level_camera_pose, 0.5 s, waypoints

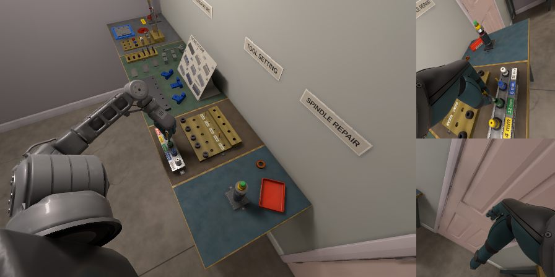R 345 298 -346, 0 100 0, 89 0 45, 96, tips 15 -12 123, 21 106 124, 4 106 125, -13 107 122. L -174 667 469, 0 100 0, -90 0 43, 0, tips 15 -35 124, 16 -56 126, 6 -44 69, -10 -42 61. Base. Head 63 56. Camera 783, 0 83 56, 100 0 0
R586575164500600500589500545096t500500500i500500500m500500500r500500500 L457667367500600500410500543000t500500500i500500500m500500500r500500500 B500500500 E500500

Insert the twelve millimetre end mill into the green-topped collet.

R586574164 L457670367t500496499i501505498
